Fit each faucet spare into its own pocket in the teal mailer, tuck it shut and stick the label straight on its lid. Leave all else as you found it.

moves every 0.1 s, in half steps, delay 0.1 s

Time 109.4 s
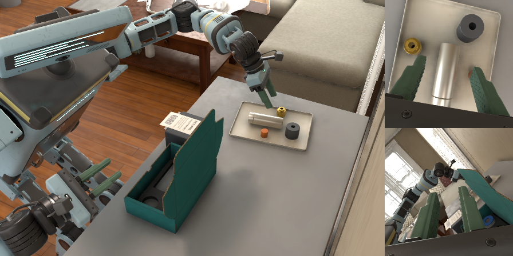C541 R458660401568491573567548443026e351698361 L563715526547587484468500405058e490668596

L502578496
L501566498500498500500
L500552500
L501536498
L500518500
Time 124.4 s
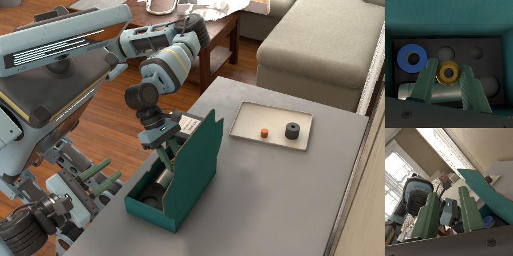C541 R458660401568491573567548443026e351698361 L486711452539586467435500424030e497654539

L532520471
L532542471500502500500
L523558480
L514558489
L504544495
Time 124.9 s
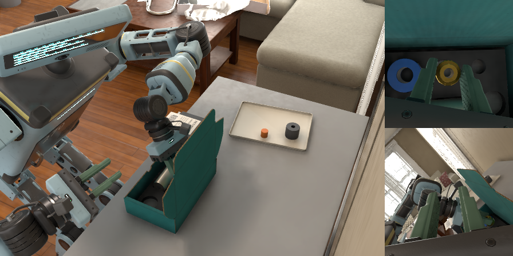C541 R458660401568491573567548443026e351698361 L492721446539586467434500425030e498662535

L500524500
hold
hold
hold
L502502501e498492499
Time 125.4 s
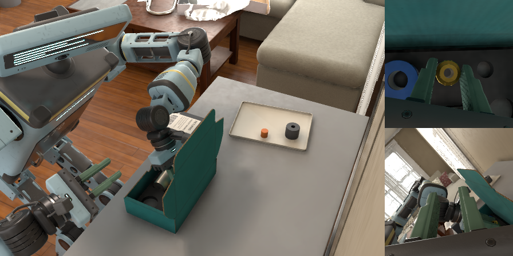C541 R458660401568491573567548443026e351698361 L492726446539586466434500425030e499664535

L502506501e500498500
L502514501e502508501
L501522503e501510498
L500522500e501508498
L498520499
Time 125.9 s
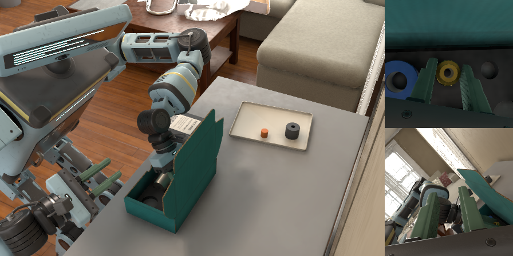C541 R458659401568491573567548443026e351697362 L493730446539586466434500425030e499665535

L500512500
L500502500
hold
hold
L500500500500500500510
L500500500500500500508
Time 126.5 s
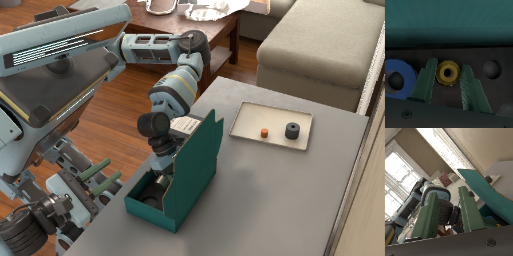C541 R458660401568491573567548443026e351698361 L493731446539586466434500425039e499666534

hold
hold
L500488500
L500468500
L501442503
